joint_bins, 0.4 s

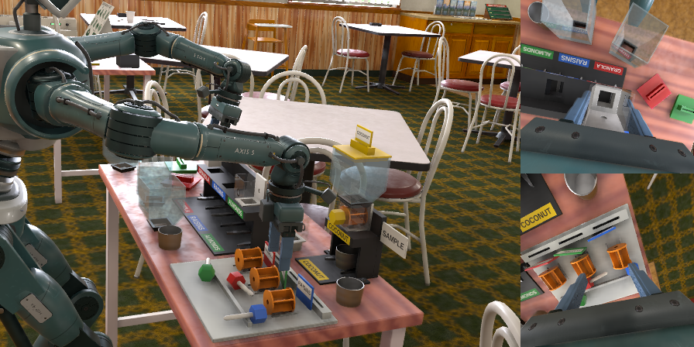R joints 97 75 -108 80 94 -80 14, 444 -520 118, -1 0 -100, -17 -99 0, 74. L joints 101 10 -108 67 -61 89 -128, 492 41 181, -26 0 -96, 0 100 0, 58. Torso joints 349. Base. Camera -77 -1553 667, 39 87 -31, 92 -38 8

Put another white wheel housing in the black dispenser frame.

118 130 128 115 129 138 91 171 128 128 128 128 128 128 128 111 128 128 128 128
